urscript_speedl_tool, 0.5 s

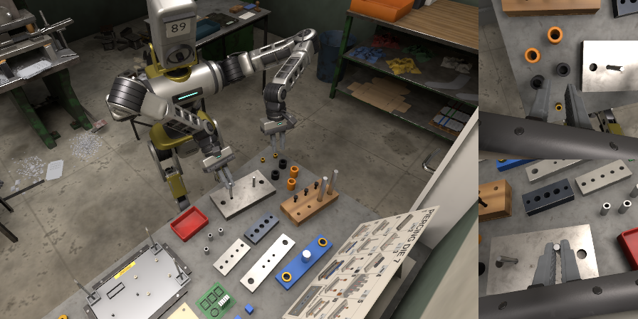R -60 833 669, 41 74 -53, -79 0 -61, 9. L 118 792 805, 9 97 -24, -94 0 -34, 21. Base. Camera 935, -2 73 69, 100 3 0

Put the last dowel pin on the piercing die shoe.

speedl(in_tool([-0.012, -0.001, 0.015, 0.00, 0.00, 0.00]), a=5) # right
rq_move(255) # right
speedl(in_tool([0.000, 0.000, 0.000, 0.00, 0.00, 0.00]), a=5) # left
rq_move(206) # left
set_base([0.000, 0.000, 0.000])
